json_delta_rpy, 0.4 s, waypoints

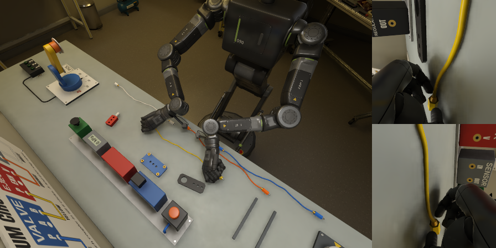R 579 -227 2, -2 -76 -66, 100 -1 -1, 13, tips 17 27 106, 17 67 108, 6 43 74, -10 40 66, -21 39 60. L 584 220 2, -1 76 -65, -100 1 2, 13, tips 16 -27 107, 17 -67 107, 6 -43 75, -10 -40 67, -21 -39 60. Base. Camera 881 284 796, -44 -36 -82, -63 78 -1

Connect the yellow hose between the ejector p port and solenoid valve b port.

{"right": {"position": {"x": -0.4, "y": 0.8, "z": -5.7}, "rotation": {"roll": 0.1, "pitch": 0.6, "yaw": 0.1}, "grip": 0.07, "thumb": {"thumb_x": 1.0, "thumb_y": 4.7, "thumb_z": -0.2}, "index": {"index_x": 1.0, "index_y": -5.1, "index_z": -0.1}, "middle": {"middle_x": 0.0, "middle_y": 0.0, "middle_z": 0.1}, "ring": {"ring_x": 0.0, "ring_y": 0.0, "ring_z": 0.1}, "little": {"little_x": 0.2, "little_y": 0.0, "little_z": 0.3}}, "left": {"position": {"x": -0.5, "y": -0.4, "z": -6.4}, "rotation": {"roll": -0.2, "pitch": 0.7, "yaw": -0.2}, "grip": 0.07, "thumb": {"thumb_x": 1.0, "thumb_y": -5.0, "thumb_z": -0.1}, "index": {"index_x": 0.0, "index_y": 4.1, "index_z": 0.9}, "middle": {"middle_x": 0.0, "middle_y": -0.1, "middle_z": 0.2}, "little": {"little_x": 0.3, "little_y": 0.0, "little_z": 0.1}}, "base": {"forward": 0.0, "left": 0.1, "turn_left": 0.0}}
